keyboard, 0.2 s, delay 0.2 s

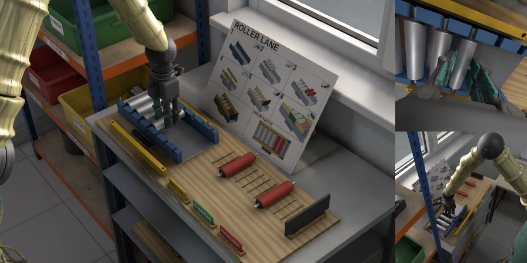R -142 1065 1390, 0 100 0, 61 0 -79, 34. Camera 1128, -3 63 78, 100 5 0

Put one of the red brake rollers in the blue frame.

> d2 r13 s2 x1
